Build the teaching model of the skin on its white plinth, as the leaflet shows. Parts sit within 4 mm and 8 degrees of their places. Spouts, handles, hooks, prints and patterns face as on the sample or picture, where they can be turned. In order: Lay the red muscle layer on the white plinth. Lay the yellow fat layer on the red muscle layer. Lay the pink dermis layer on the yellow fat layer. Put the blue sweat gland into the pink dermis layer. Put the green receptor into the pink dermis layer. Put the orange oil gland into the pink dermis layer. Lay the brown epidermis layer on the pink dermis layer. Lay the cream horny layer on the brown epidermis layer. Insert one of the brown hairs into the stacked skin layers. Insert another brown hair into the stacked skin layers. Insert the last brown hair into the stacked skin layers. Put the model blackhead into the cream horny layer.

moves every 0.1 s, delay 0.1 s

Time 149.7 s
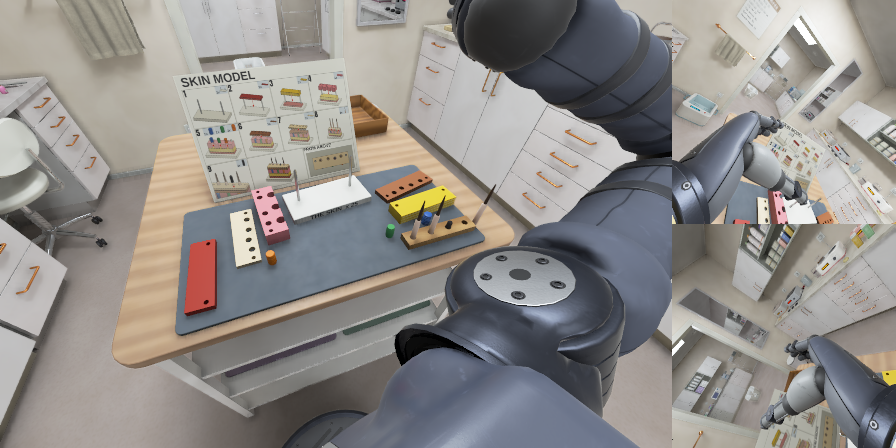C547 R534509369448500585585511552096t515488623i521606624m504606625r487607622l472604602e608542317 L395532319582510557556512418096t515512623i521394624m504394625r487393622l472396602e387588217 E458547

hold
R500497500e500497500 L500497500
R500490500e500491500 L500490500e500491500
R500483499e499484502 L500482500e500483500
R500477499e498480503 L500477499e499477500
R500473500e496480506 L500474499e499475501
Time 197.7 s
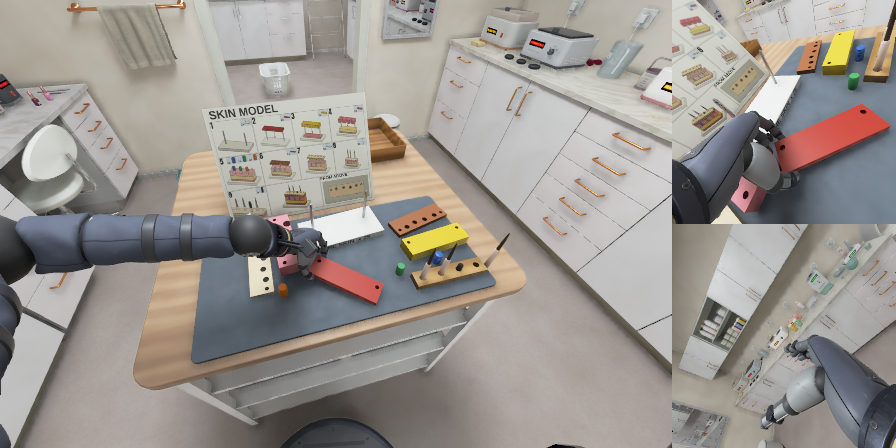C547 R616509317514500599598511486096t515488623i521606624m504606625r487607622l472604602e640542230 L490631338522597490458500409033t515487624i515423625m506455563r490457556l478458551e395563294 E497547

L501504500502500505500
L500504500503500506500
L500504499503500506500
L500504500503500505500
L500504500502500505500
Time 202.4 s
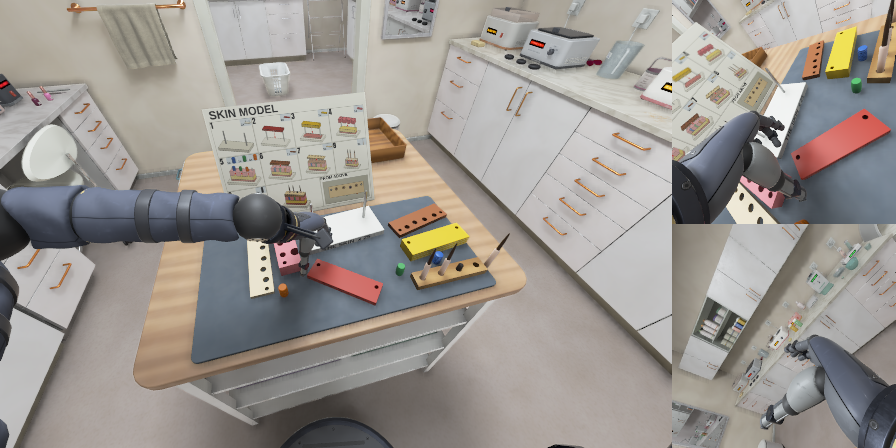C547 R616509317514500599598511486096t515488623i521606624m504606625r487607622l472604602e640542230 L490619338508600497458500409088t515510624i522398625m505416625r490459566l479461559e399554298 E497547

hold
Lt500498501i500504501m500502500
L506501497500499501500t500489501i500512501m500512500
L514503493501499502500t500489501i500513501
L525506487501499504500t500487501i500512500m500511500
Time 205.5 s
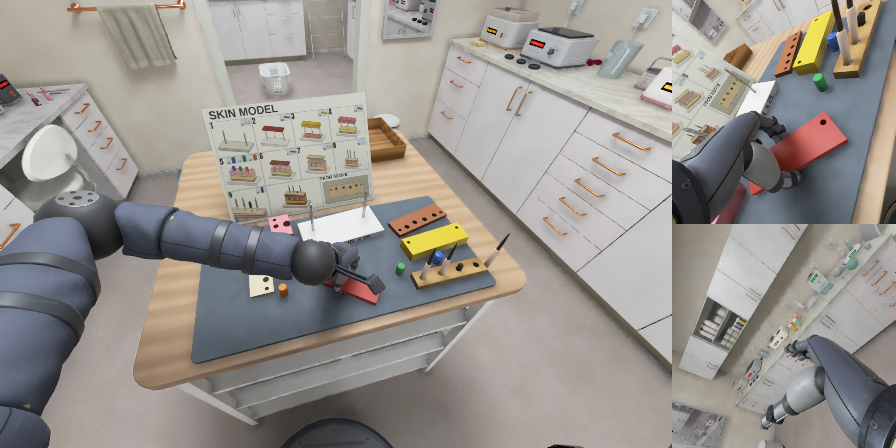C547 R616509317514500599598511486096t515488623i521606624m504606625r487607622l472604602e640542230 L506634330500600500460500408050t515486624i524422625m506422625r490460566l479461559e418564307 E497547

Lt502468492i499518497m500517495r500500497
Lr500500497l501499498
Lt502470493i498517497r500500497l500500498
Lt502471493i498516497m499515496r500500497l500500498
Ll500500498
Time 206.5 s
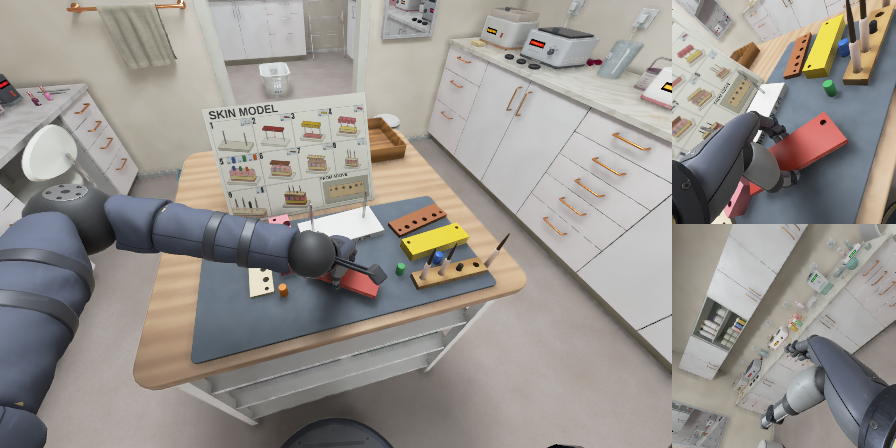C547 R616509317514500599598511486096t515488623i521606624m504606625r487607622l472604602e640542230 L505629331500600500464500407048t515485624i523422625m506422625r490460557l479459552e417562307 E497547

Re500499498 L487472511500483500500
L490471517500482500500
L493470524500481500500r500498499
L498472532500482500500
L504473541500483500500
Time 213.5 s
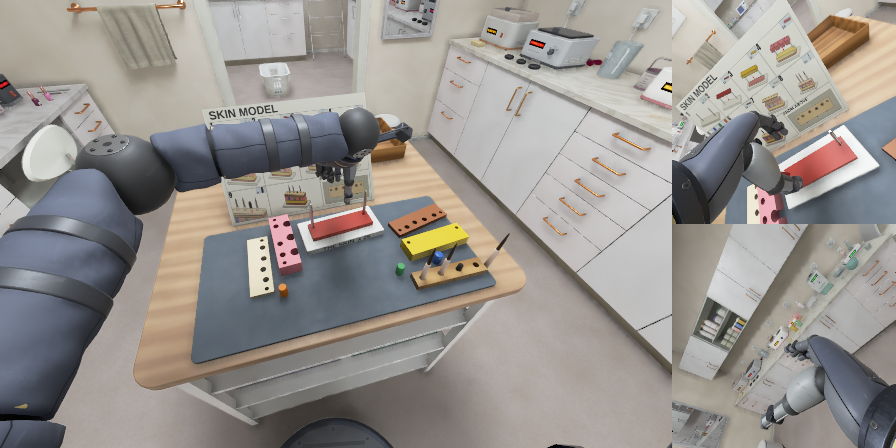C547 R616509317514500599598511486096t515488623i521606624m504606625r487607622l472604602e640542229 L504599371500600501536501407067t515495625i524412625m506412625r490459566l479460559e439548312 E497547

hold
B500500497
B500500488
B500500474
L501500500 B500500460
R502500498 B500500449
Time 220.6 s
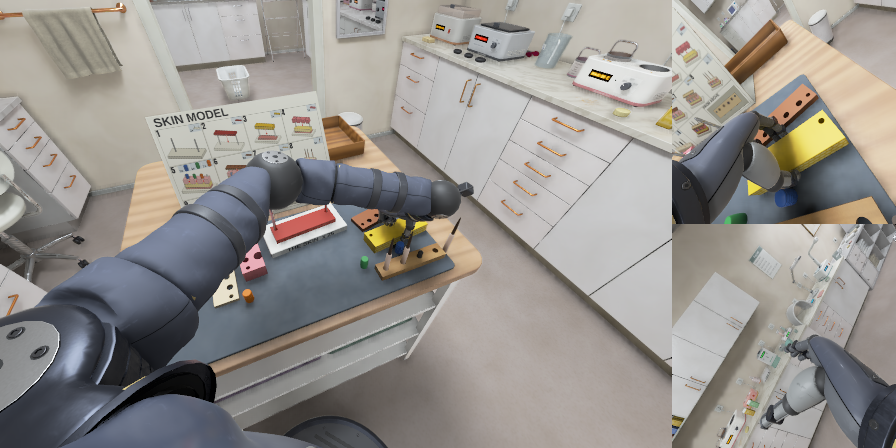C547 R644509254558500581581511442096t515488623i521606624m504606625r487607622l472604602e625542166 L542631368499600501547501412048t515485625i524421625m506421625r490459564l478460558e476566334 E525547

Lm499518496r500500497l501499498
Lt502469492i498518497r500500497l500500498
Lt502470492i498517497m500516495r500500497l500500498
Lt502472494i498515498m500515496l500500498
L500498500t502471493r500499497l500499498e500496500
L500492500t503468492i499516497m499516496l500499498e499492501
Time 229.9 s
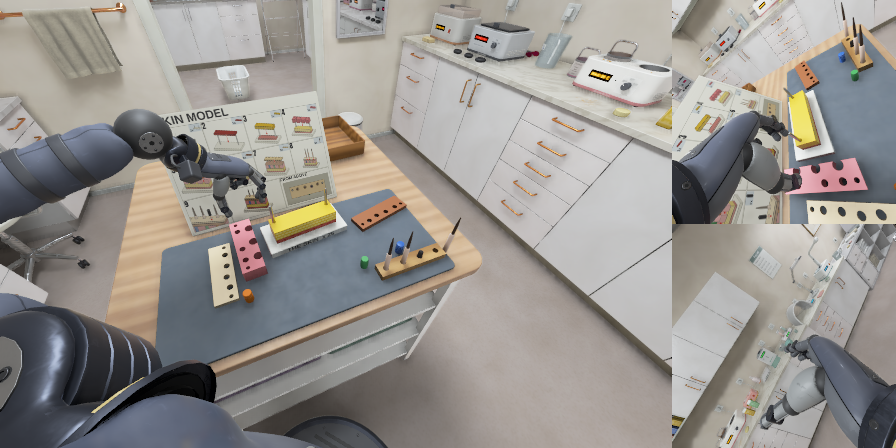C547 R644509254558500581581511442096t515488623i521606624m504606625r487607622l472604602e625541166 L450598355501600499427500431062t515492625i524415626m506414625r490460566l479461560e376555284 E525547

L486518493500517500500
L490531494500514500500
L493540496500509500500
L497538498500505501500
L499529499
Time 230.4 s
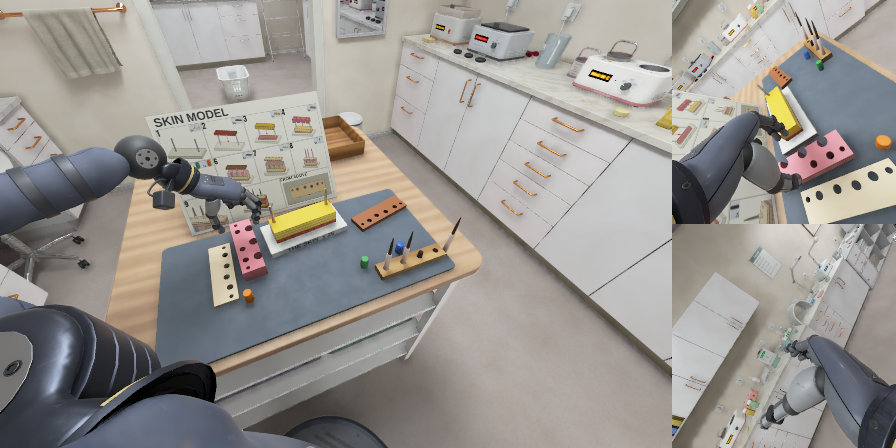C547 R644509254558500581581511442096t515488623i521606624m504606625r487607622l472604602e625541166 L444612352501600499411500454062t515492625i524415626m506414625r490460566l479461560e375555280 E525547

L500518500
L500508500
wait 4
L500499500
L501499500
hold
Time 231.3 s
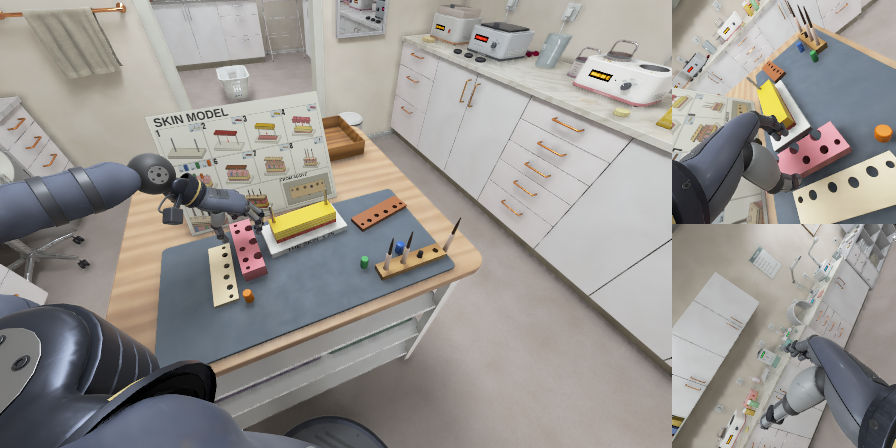C547 R644509254558500581581511442096t515488623i521606624m504606625r487607622l472604602e625541166 L444619352500600499411500455062t515492625i524415626m506414625r490460566l479461560e375555282 E525547

hold
hold
L500507500
L500514500501501500500
L500520500
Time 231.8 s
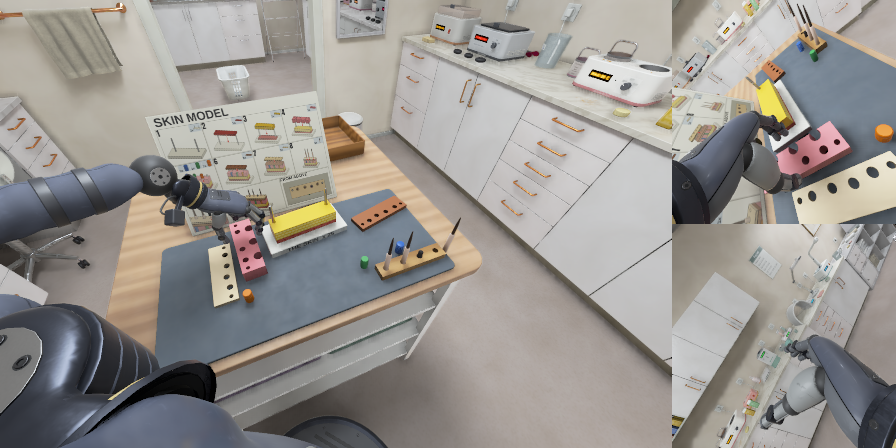C547 R644509254558500581581511442096t515488623i521606624m504606625r487607622l472604602e625541166 L444620352500600500411500455062t515492625i524415626m506414625r490460566l479461560e375554282 E525547

L499523499
L499519500
L500512500
L501505500
hold
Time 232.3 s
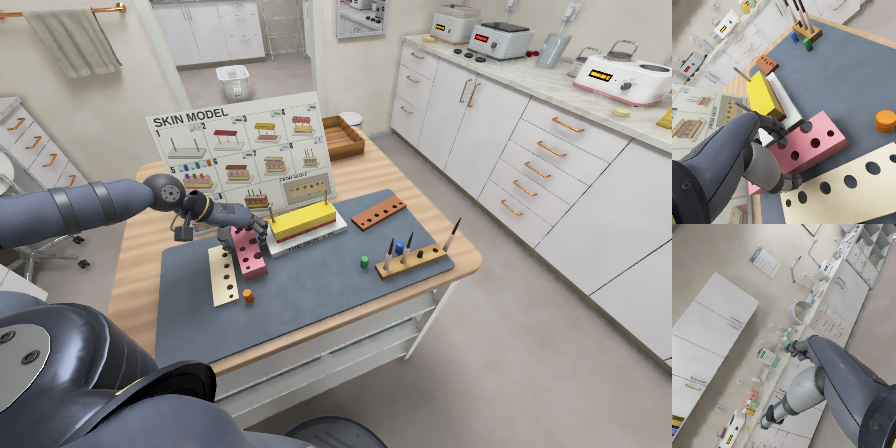C547 R644509254558500581581511442096t515488623i521606624m504606625r487607622l472604602e625541166 L444630352500600500410500456062t515492625i524415626m506414625r490460566l479461560e376555285 E525547

hold
Lt500496500i500504500m500504500
Lt500489500i500511500m500511500
Lt500492500i499503500m500503500r500500499l500500499
Lt500499500i500502500m500502500r500501500l501500500
Lt500493499i499504499m500503499r500500499
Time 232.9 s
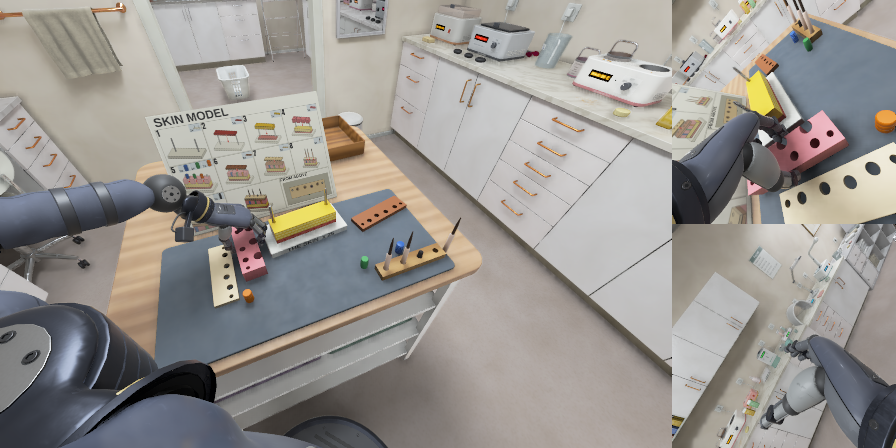C547 R644509254558500581581511442096t515488623i521606624m504606625r487607622l472604602e625541166 L444630352500600500410500456052t515486625i524420626m506420625r490460566l478461559e376555285 E525547

L500500500t501481497i499512499m500510498r500500498l500500498
Lt502469492i499517497m500515496r500500497l500500497
Lt502469492m500515496r500500497
Lt502468492i499518497m499516496r500500497l501499497
Lr500500497
Lt502469492r500500497l501499498
Lt502471493i498516497m500514497r500500497l500500498
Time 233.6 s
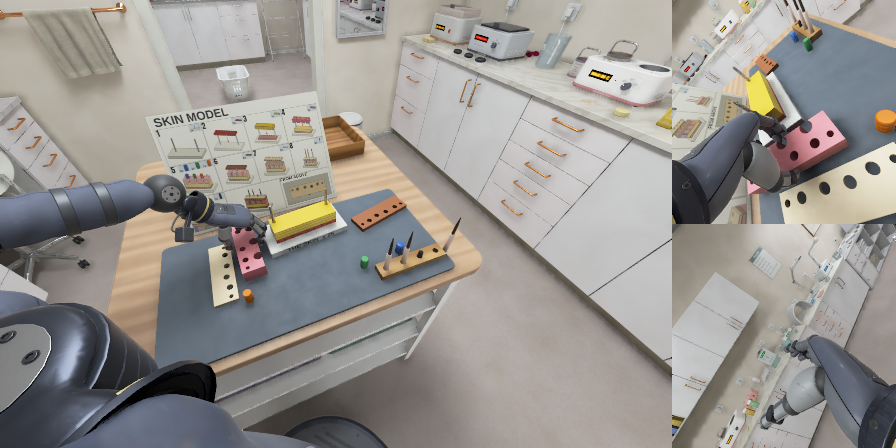C547 R644509254558500581581511442096t515488623i521606624m504606625r487607622l472604602e625541166 L444630352500600500410500456048t515485624i524422625m506421625r490460561l479460555e376555285 E525547

Lt502473494i498515498m500513497l500500498
L500499500t503471493i498515497m500514497r500499497l500500498
L500491500t503469492i498517497m500515496l500499498
Re500499500 L500480500t503468492m500516496e497503492
L501465500500501500500r500499499
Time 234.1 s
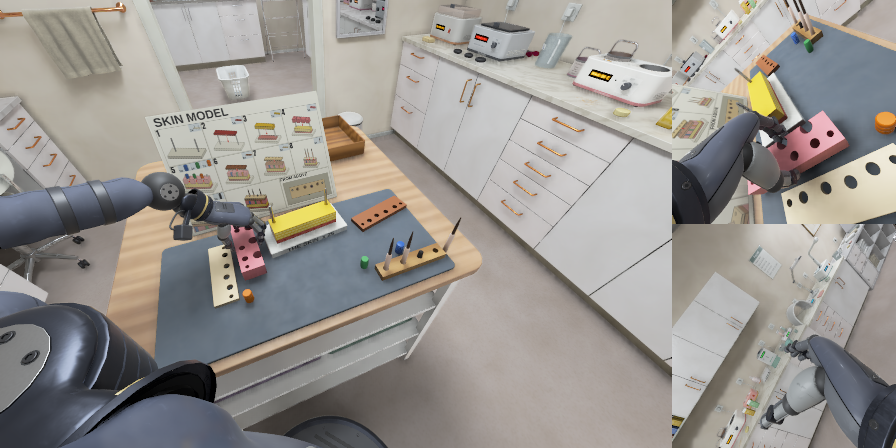C547 R644509254558500581581511442096t515488623i521606624m504606625r487607622l472604602e625541166 L444628352500600500410500456048t515485625i524422625m506422625r490459557l479460552e376554284 E525547

L502453501500502499500l500499499
L504448501500505500500r499499499
L507447503500509500500
L511454506500514500500
L514464508500517500500r500498500
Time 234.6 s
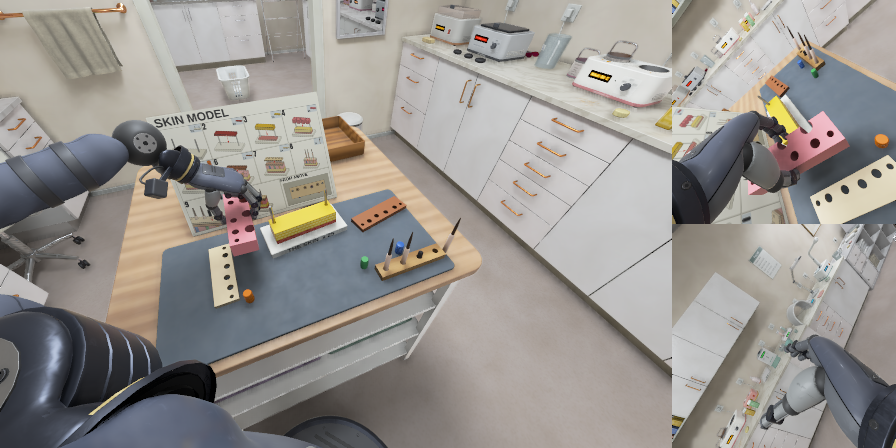C547 R644509254558500581581511442096t515488623i521606624m504606625r487607622l472604602e625542166 L446602353501600501406501466048t515485625i523422625m507422625r490458556l478458551e375555283 E525547

L515477509500519500500
L515488508500519500500
L515495508500519500500
L515498508500519500500
L515499508500519500500
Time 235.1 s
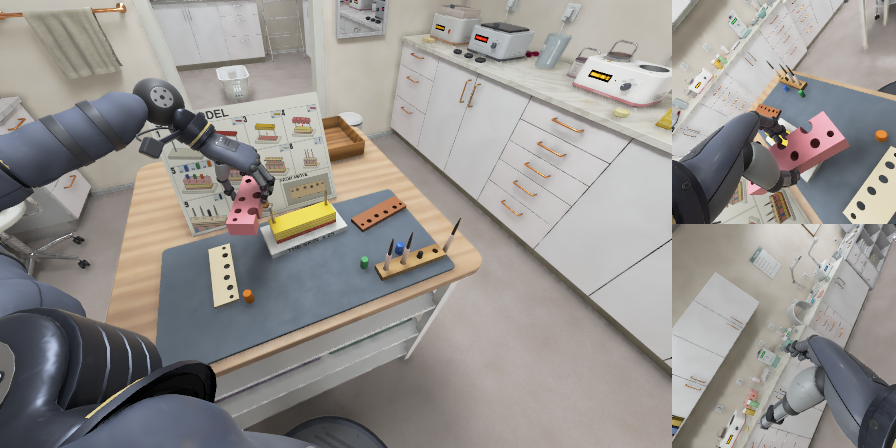C547 R644509254558500581581511442096t515488623i521606624m504606625r487607622l472604602e625542166 L454593358501600501400501501048t515485625i523422625m507422625r490457556l478458551e382552297 E525547

L515499508500519501500
L515498508500518501500
L515498508500518500500
L515498507500519500500e523493524
L515498507500519500500
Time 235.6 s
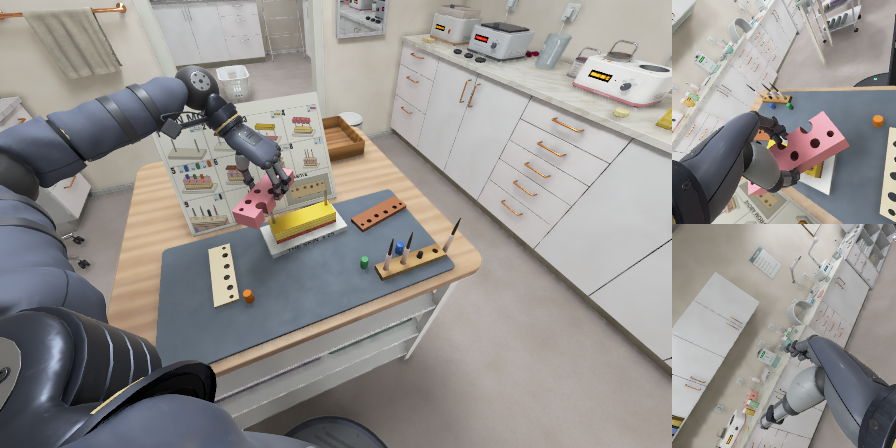C547 R644509254558500581581511442096t515488623i521606624m504606625r487607622l472604602e625542166 L462593362501600500407500536048t515485625i523422625m507422625r490457556l478458551e392550311 E525547

L515498508500519500500
L515499508500519500500
L515498508500519500500
L515498507500519500500
L515499507501519500500
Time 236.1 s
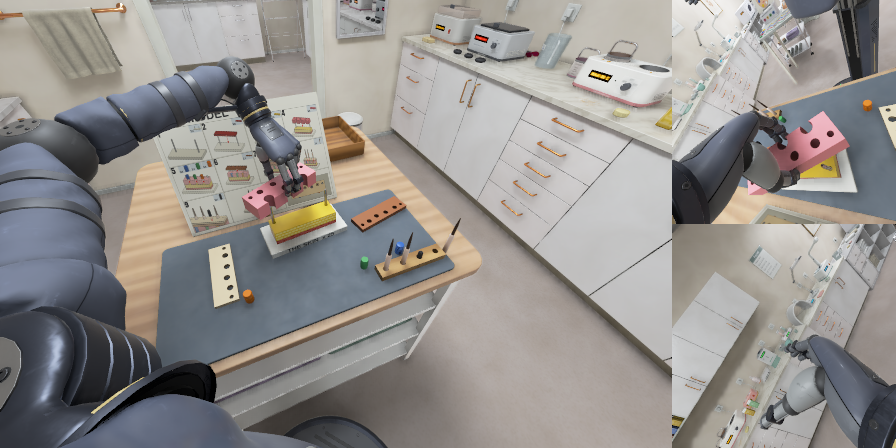C547 R644510254558500581581511442096t515488623i521606624m504606625r487607622l472604602e625542165 L470592366501600500424501564048t515485625i523422625m507422625r490457556l478458551e406548323 E525547

L515499508501518500500e530494516
Re501502501 L515501508500518501500
L513504507500516501500
L508512504500511500500
L503517501
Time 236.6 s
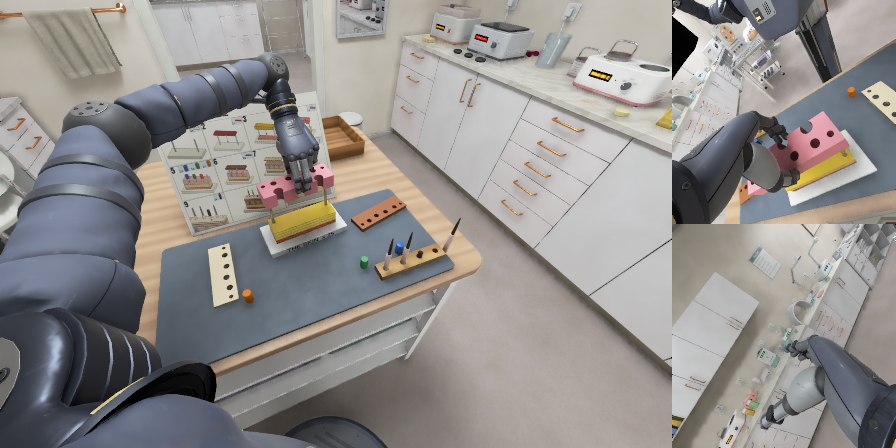C547 R644509254558500581581511442096t515488623i521606624m504606625r487607622l472604602e625542166 L478593371501600500451500587048t515485625i523422625m507422625r490457556l478458551e422546332 E525547

L500511500501501500500
hold
L500499500500500500500
hold
hold
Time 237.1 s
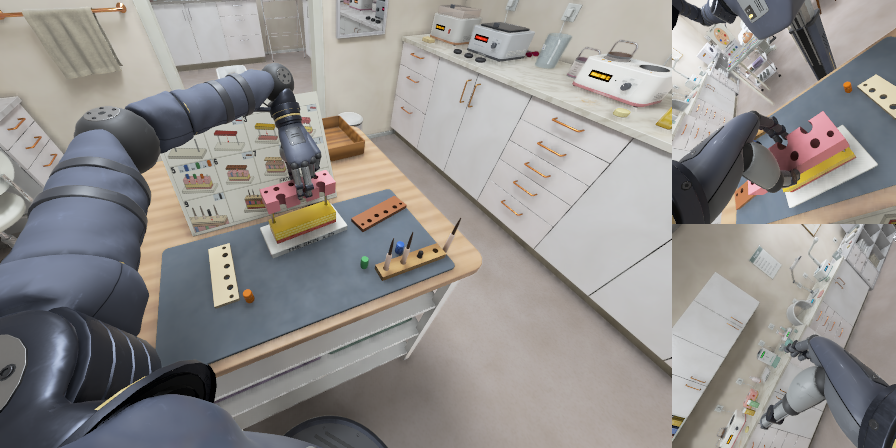C547 R644509254558500581581511442096t515488623i521606624m504606625r487607622l472604602e625542166 L479598371501600500454500589048t515485625i523422625m507422625r490457556l478458551e424548333 E525547

hold
L500501500499500499500
L500502500
L500503499498499499500
L500502499498499499500
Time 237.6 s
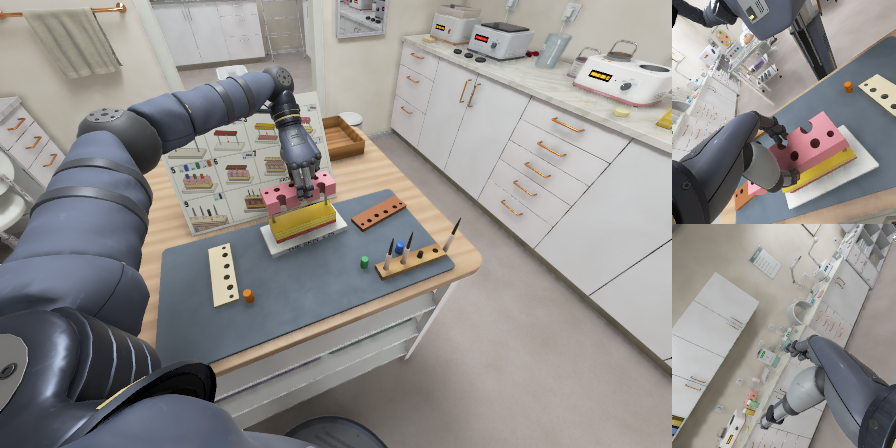C547 R644509254558500581581511442096t515488623i521606624m504606625r487607622l472604602e625542166 L479598371501600499454502589048t515485625i523422625m507422625r490457556l478458551e424549333 E525547

L500503500
L500504500
L500505500
L500505500
L500505500
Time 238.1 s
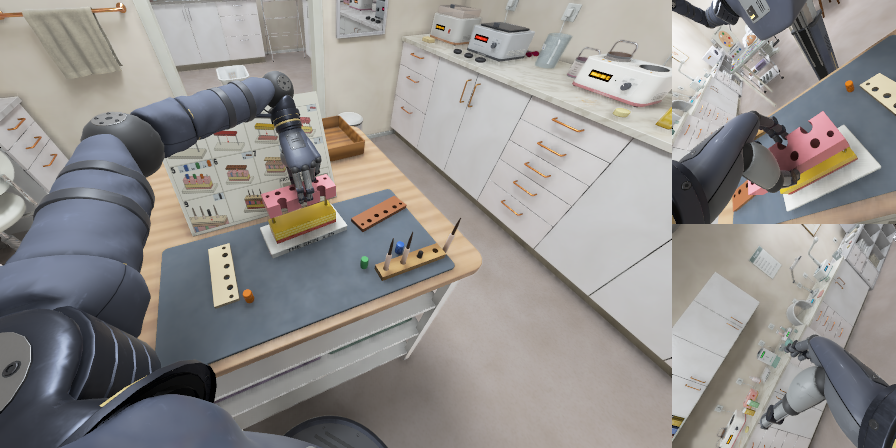C547 R644509254558500581581511442096t515488623i521606624m504606625r487607622l472604602e625542166 L479601371502600497453504588048t515485625i523422625m507422625r490457556l478458551e424550333 E525547

L500504500
L500502499
hold
hold
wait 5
L499506500
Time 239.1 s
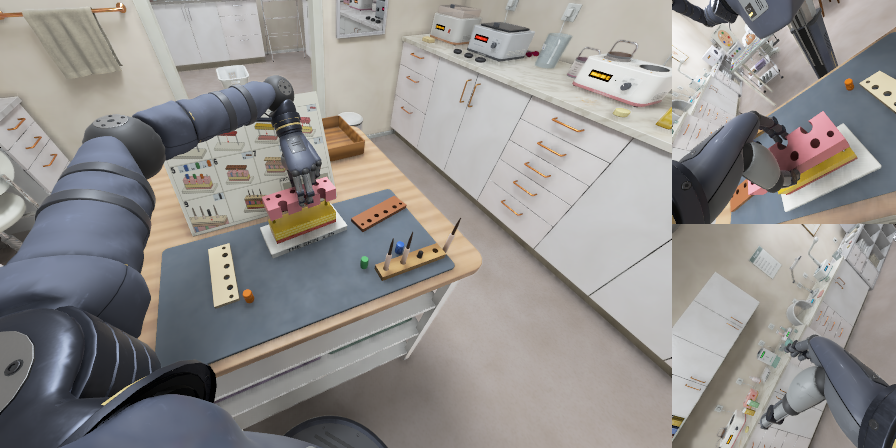C547 R644509254558500581581511442096t515488623i521606624m504606625r487607622l472604602e625542166 L479603371502600497453503588048t515485625i523422625m507422625r490457556l478458551e424551333 E525547

L499512500
L500519500
L500522500i500516497m498516496
L500519500
L500512500
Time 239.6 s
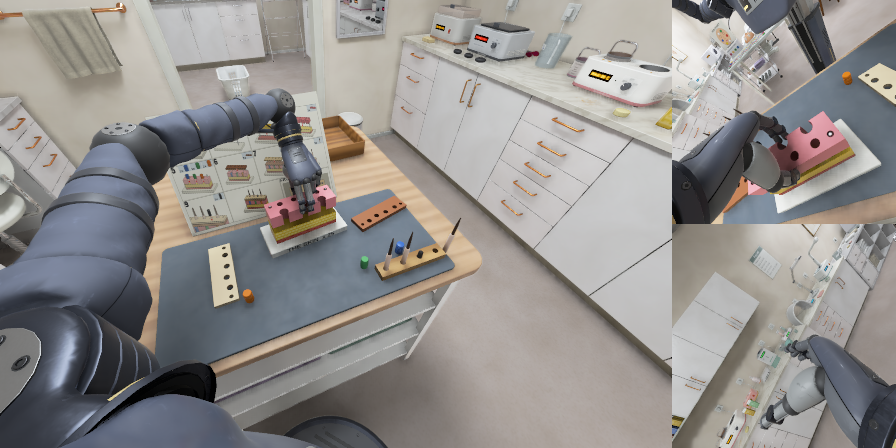C547 R644509254558500581581511442096t515488623i521606624m504606625r487607622l472604602e625542166 L479609371502600497453504588048t515485625i523422625m507422625r490457556l478458551e425555333 E525547

L500506499
hold
hold
hold
L500500500t501475495i498512498m501512497
Lt500491499i499504499m500504499
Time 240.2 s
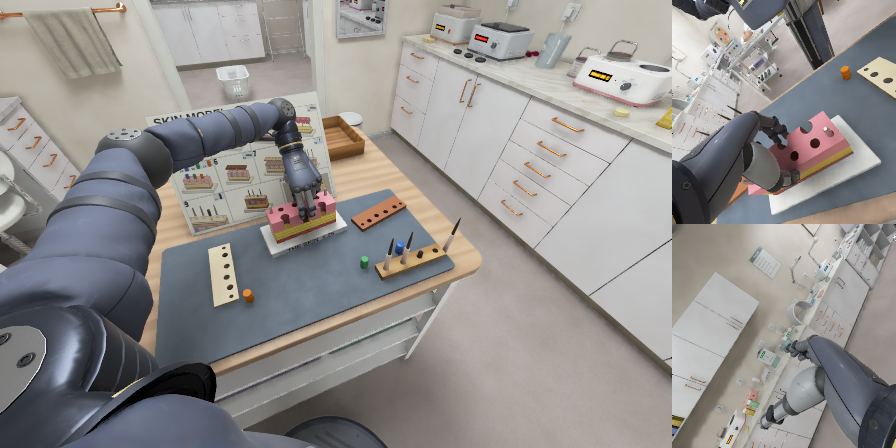C547 R644509254558500581581511442096t515488623i521606624m504606625r487607622l472604602e625542166 L479614371502600497453504588048t515485625i525422625m505422625r490457556l478458551e425557333 E525547

Lt500501500i500499500m500499500
Lt500502500i500498500m499498500
Lt500503500i500497500m500497500
Lt500504500i500496500m500496500
Lt500509499i500491500m501491500r500502503l500502504
Lt500507500i499494500m501494500r500501503l500501503
Lt500504500i499496500r500502506l501502506
Lm501499500r500501503
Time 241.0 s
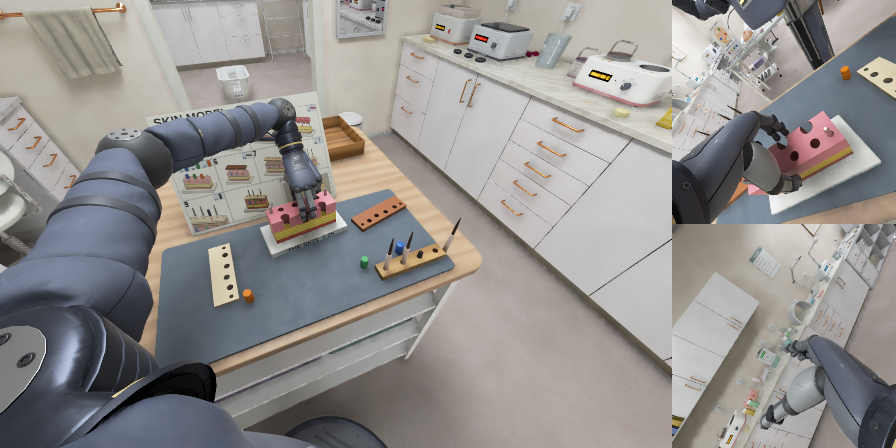C547 R644509254558500581581511442096t515488623i521606624m504606625r487607622l472604602e625542166 L479614371502600497453503588067t515494624i525413625m505413625r490458558l478460553e425557333 E525547

Lt500499500m501500500l500500503
Lr500500502l500500502
Lt500499500l500500502
Lr500500502
Lr500500502
L500499500
L500492500l501501501
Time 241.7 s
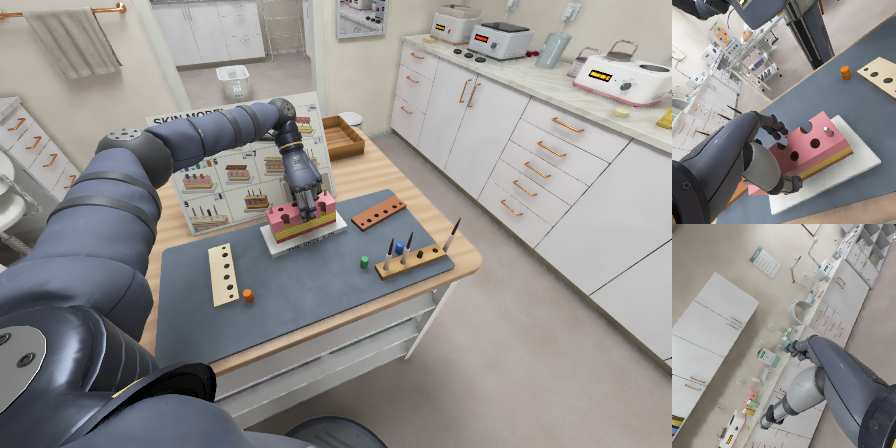C547 R644509254558500581581511442096t515488623i521606624m504606625r487607622l472604602e625542166 L479614371502600497453503588067t515495624i524412625m506412625r490459564l478460559e425557333 E525547

L500485500r500501501e499492500
L500482500e499489501
L500483500r500501501
L500489500
hold
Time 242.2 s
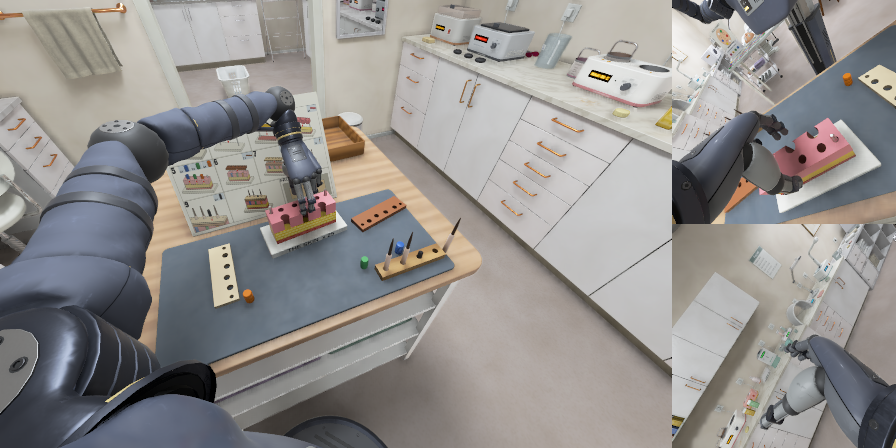C547 R644509254558500581581511442096t515488623i521606624m504606625r487607622l472604602e625542166 L479607371502600497453503588067t515495624i524412625m506412625r490460566l479461560e425553333 E525547

hold
hold
hold
Lt500502500i498497500m500505499
Lt500507500i496491500m499522490
Lt500513500i494488500m499537473
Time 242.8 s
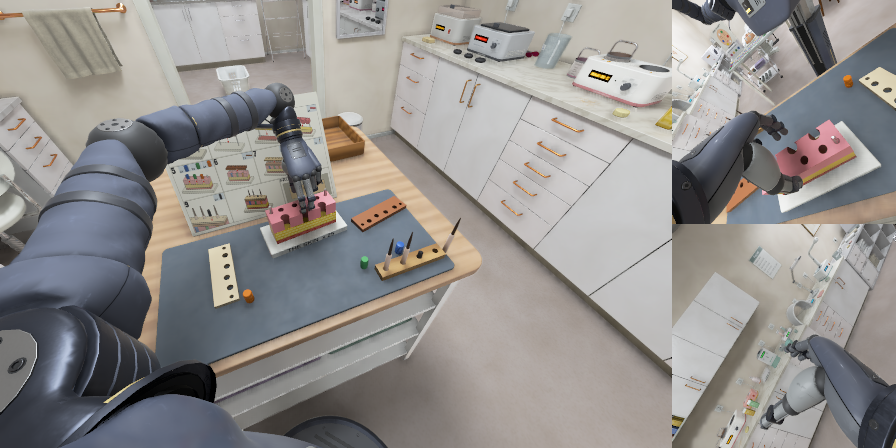C547 R644509254558500581581511442096t515488623i521606624m504606625r487607622l472604602e625542166 L479606371502600497453503588067t515495625i523411625m506415625r490460566l479461560e425553333 E525547

Lt500515498i494488499m500537459
Lt500511498i496491498m499522462
Lm500508477
Li497497499m501502489
Lm501501495
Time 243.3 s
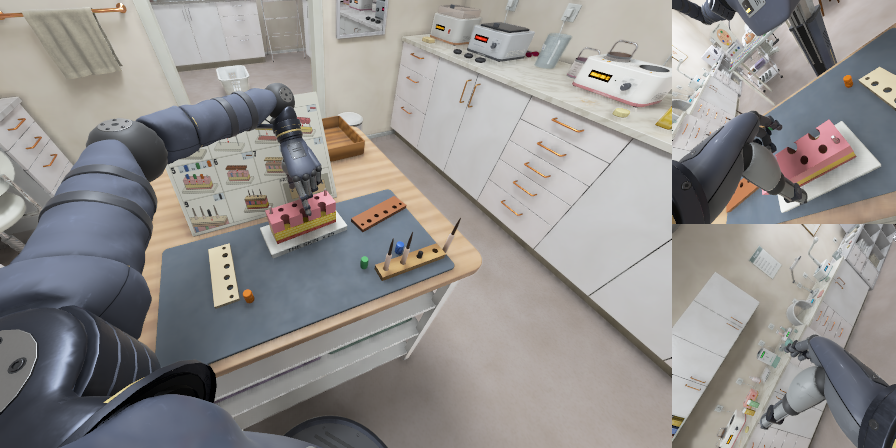C547 R644509254558500581581511442096t515488623i521606624m504606625r487607622l472604602e625542166 L479606371502600497453503588071t515511623i517395624m506456578r490460566l479461560e425553333 E525547

Li499500500
hold
hold
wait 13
L500491499499499500500t500489502i500511502
L502484498499498501500t500483502i500517502
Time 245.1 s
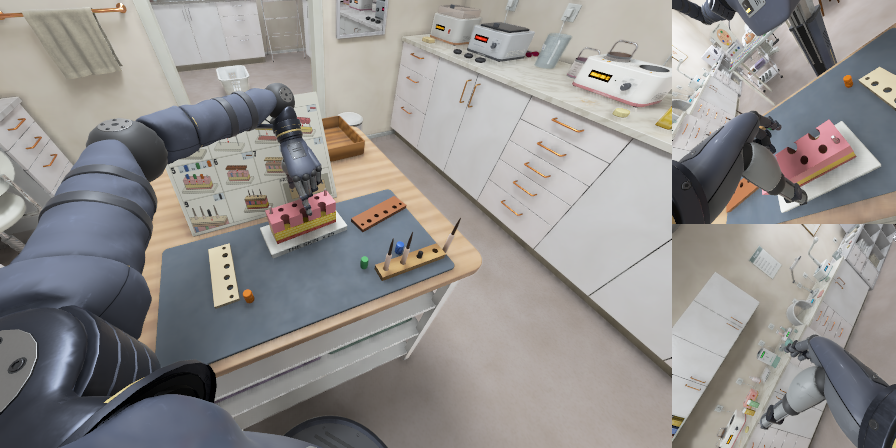C547 R644509254558500581581511442096t515488623i521606624m504606625r487607622l472604602e625542166 L479606371502600497453504588071t515512623i515395624m506457574r490460566l479461560e425553333 E525547

L506488495498493502500t500484501i500516501
L510496490495488504500t500489500i500511500
L512502488494485505500t500490500i500510500
L513506488494484505500t500486500i500512500
L513508488494483505500t500487500i500511500e494501497
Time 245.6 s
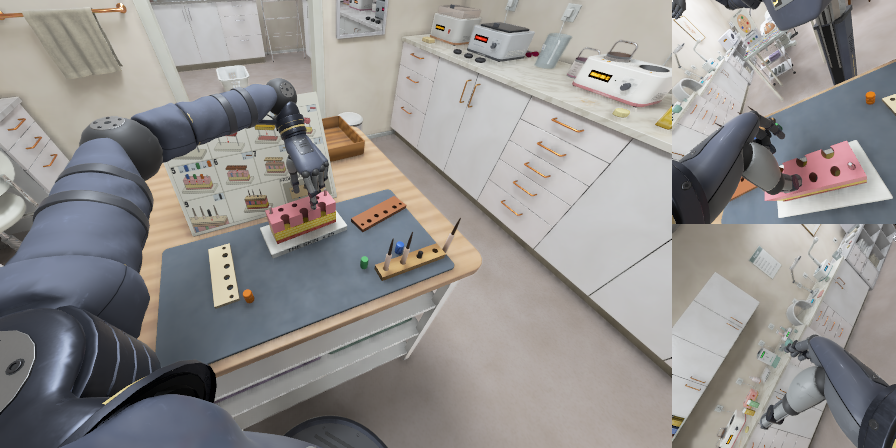C547 R644509254558500581581511442096t515488623i521606624m504606625r487607622l472604602e625542166 L482602367498600491439506579042t515493625i515415626m506457574r490460566l479461560e423552333 E525547

L513508487494483505500t500490500i500506500e494500497
L513507487495483504500t500499500i500505500e492501497
L513507488495483505500t500498500e493502497
L513507489494484504500i500503499e495503498
L513508490493484504500t501490498i501510498m500500498r500500499l500499498e496503498
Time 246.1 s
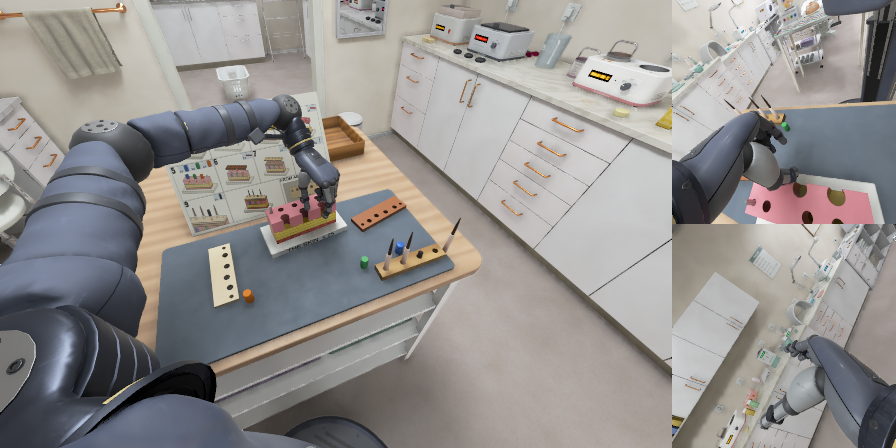C547 R644509254558500581581511442096t515488623i521606624m504606625r487607622l472604602e625542166 L490606360493597479416506555024t515481625i515427626m506457574r490460566l479461560e420553332 E525547

L514508492493483504500t500497499i500503499m499500500r500499500l500499500e496502498
L515508493494483503500t500493499i500507499m500500499r500499499l500499499e497502499
L516508494494483502500t500503501i499495501m500500501r500500501l500500501
L516507495493483502500t500503501
L516508497493483501500
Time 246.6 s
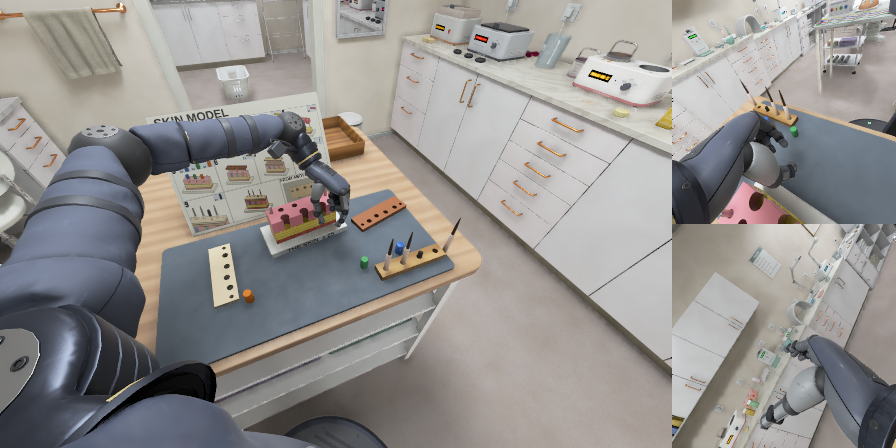C547 R644509254558500581581511442096t515488623i521606624m504606625r487607622l472604602e625542166 L499611355497593463403505522015t515475624i515432625m506457573r490460566l479461559e419554331 E525547

L517508498493483501500
L518508499493483501500
L519508501493484500500
L519508503493484499500e503502501
L519508504493483499500
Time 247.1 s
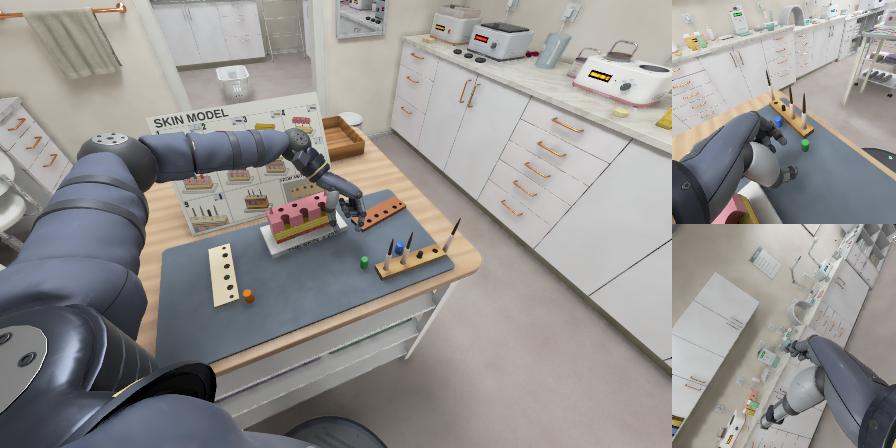C547 R644509254558500581581511442096t515488623i521606624m504606625r487607622l472604602e625542166 L509615354509587451401505490020t515477624i515429625m506457574r490460566l479461560e419557331 E525547

L519507505493483498500
L520508505493483498500
L521508506493483498500
L521508506493483498500e503511500
L520508507494483498500
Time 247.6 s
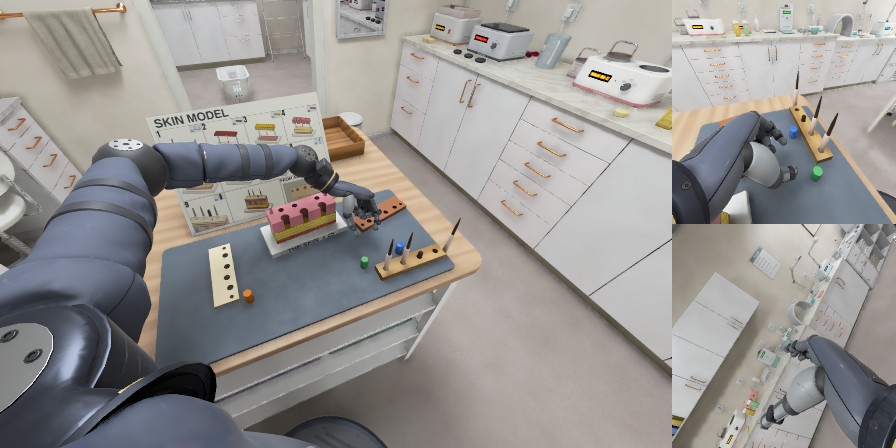C547 R644509254558500581581511442096t515488623i521606624m504606625r487607622l472604602e625542166 L521619357529579445409504458020t515478624i515429625m506457574r490460566l479461560e422560332 E525547

L520508506494483497500
L519507505493484497500
L518507505494486498500
L514505504496489499500
L509504503497492499500
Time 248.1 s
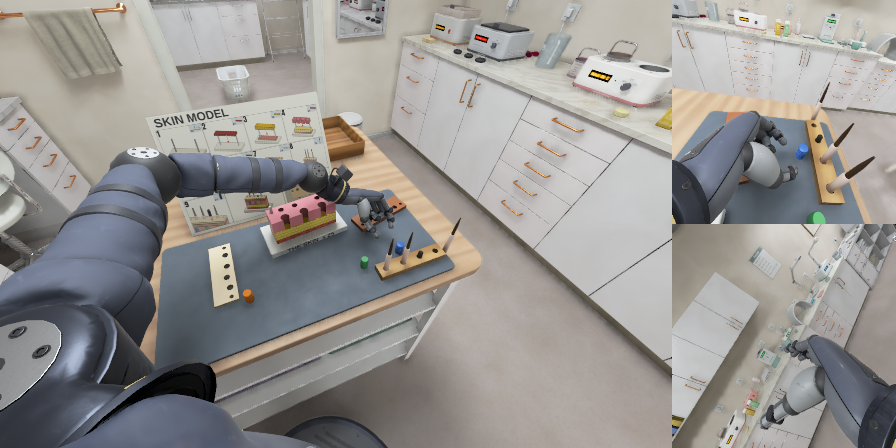C547 R644509254558500581581511442096t515488623i521606624m504606625r487607622l472604602e625542166 L532623360547571447425500433020t515478624i515429625m506457574r490460566l479461560e425564333 E525547

hold
L501501500
hold
hold
L504503496500499500500
L510507492
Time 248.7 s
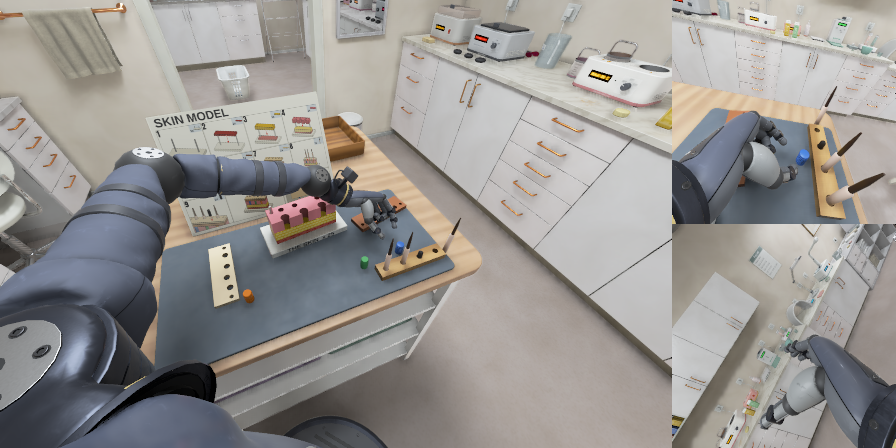C547 R644509254558500581581511442096t515488623i521606624m504606625r487607622l472604602e625542166 L534624361550569449429500430020t515478624i515429625m506457574r490460566l479461560e427564333 E525547

L514511488
L515513486
L512510488
L508506492
L503503496
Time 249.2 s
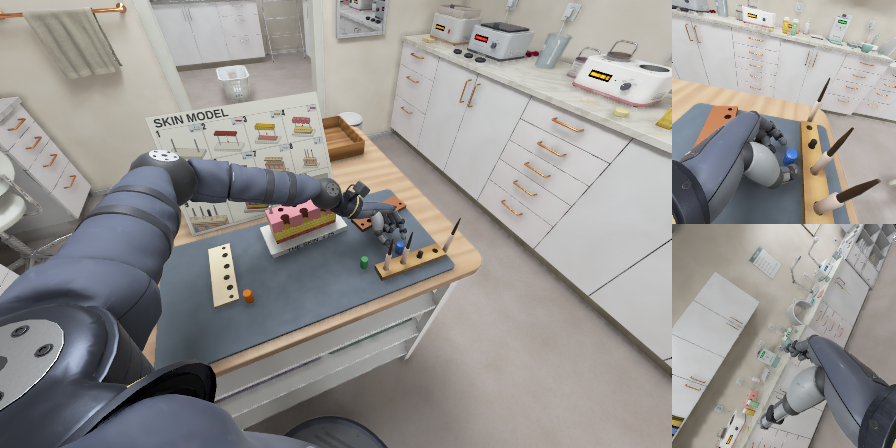C547 R644509254558500581581511442096t515488623i521606624m504606625r487607622l472604602e625542166 L541629355551569449429500429020t515478624i515429625m506457574r490460566l479461560e431566334 E525547

hold
hold
L500500501
hold
Lt500495500i500504500
Lt500487500i500511500
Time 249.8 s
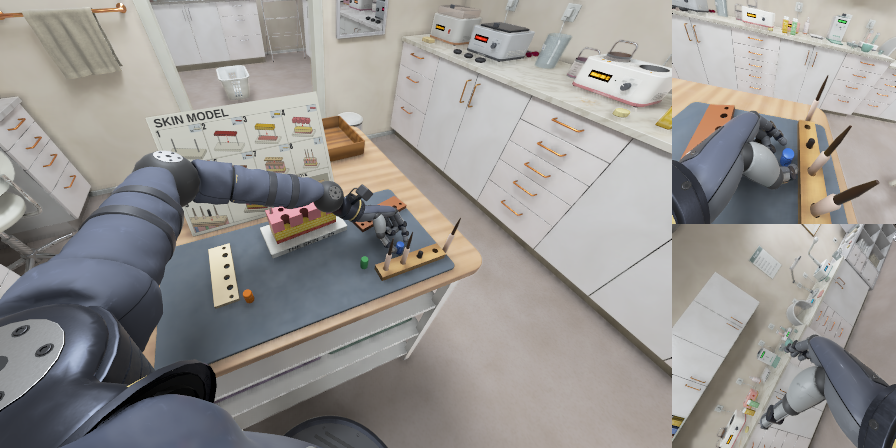C547 R644509254558500581581511442096t515488623i521606624m504606625r487607622l472604602e625542166 L542630354551569449429500429020t515478624i515429625m506457574r490460566l479461560e432567335 E525547

Li501511500
Lt500498500i500505500
Lt501495498i501505498m500500499r500500499l500500499
Lt501490497i501509497m500500497r500500497l500500497
Lt501487496i501510497l501500497
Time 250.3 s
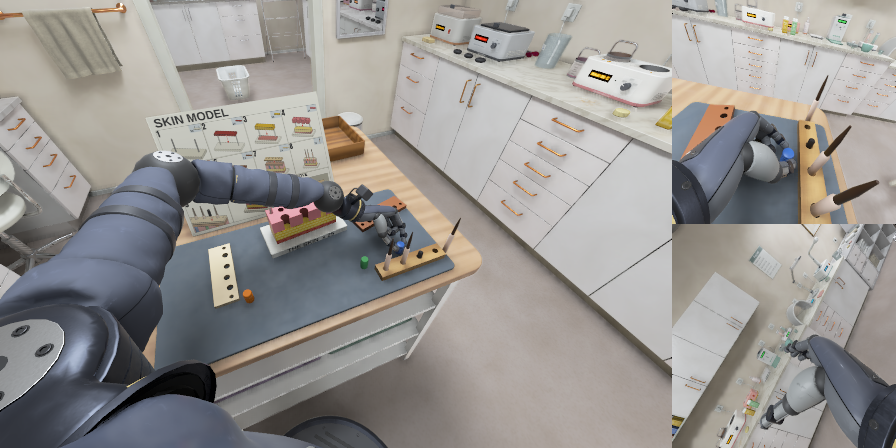C547 R644509254558500581581511442096t515488623i521606624m504606625r487607622l472604602e625542166 L542630354551569449429500429007t515469625i516437625m506457574r490460566l479461560e432567335 E525547

Lm500500497r500500497
Lm500500497r500500497l501499498
Lt501490497i502510497m500500497r500500497l501500498
Li502511497m500500497r500500497l500500498
L500498500m500500497r500500497l500500498
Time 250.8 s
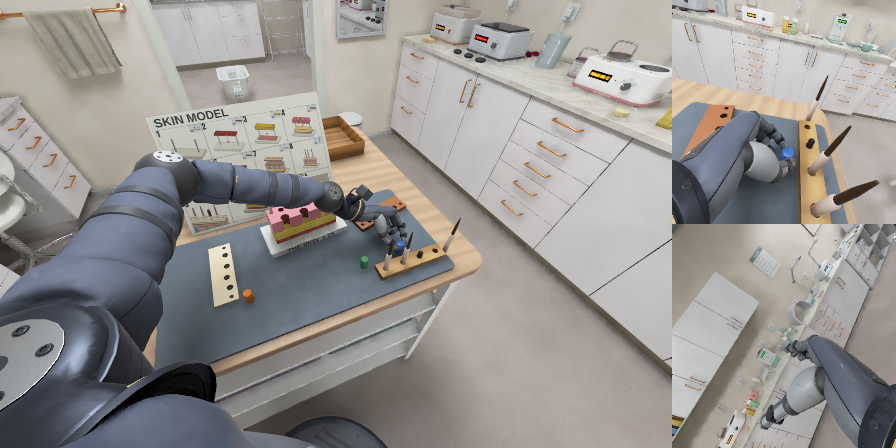C547 R644509254558500581581511442096t515488623i521606624m504606625r487607622l472604602e625542166 L542630354551569449429500429005t515467624i515437625m507456570r490460562l479460556e432567335 E525547

L500491500
L498481500m500500497r500499497l500499498
L493468500
L484460501
L470463503m500499498r499499499l500499498e471475492
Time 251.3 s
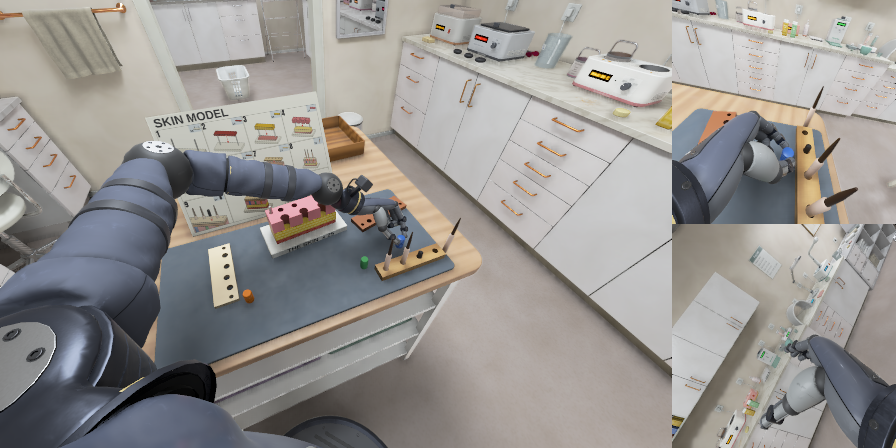C547 R644509254558500581581511442096t515488623i521606624m504606625r487607622l472604602e625542166 L540622354551569449430500429005t515467624i516437625m507456565r491459558l479459553e429561335 E525547

L458472505
L450481505
L447486506r500499499
L446489506
L447489506500501500500e464499475
